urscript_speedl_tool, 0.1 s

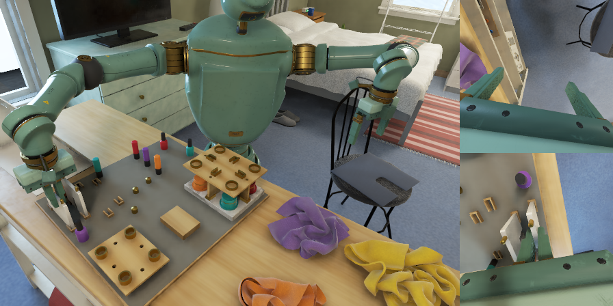R -398 547 536, 0 100 0, -65 0 -76, 7. L 430 460 761, 0 100 0, 88 0 48, 110. Camera 634, 3 58 81, 100 -5 0

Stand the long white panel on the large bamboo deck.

speedl(in_tool([0.000, 0.000, -0.054, 0.00, 0.00, 0.00]), a=5) # right
rq_move(255) # right
speedl(in_tool([0.000, 0.000, 0.000, 0.00, 0.00, 0.00]), a=5) # left
rq_move(0) # left
